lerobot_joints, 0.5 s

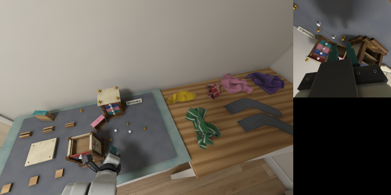R joints -105 79 128 100 -49 -14 109, 670 306 97, 69 1 -72, -54 68 -50, 25. Torso joints 597. Base. Camera 514 176 680, 58 -15 -80, -26 -97 0
{"j1.pos": -104.9, "j2.pos": 78.6, "j3.pos": 127.8, "j4.pos": 100.3, "j5.pos": -48.9, "j6.pos": -13.6, "j7.pos": 109.2, "grip.pos": 27, "t1.pos": 597.2, "forward.pos": 0.0, "left.pos": 0.0, "turn_left.pos": 0.0}

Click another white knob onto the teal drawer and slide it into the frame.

{"j1.pos": -78.3, "j2.pos": 69.9, "j3.pos": 111.8, "j4.pos": 85.8, "j5.pos": -66.3, "j6.pos": -58.4, "j7.pos": 83.1, "grip.pos": 27, "t1.pos": 596.8, "forward.pos": 0.0, "left.pos": 0.0, "turn_left.pos": 0.0}
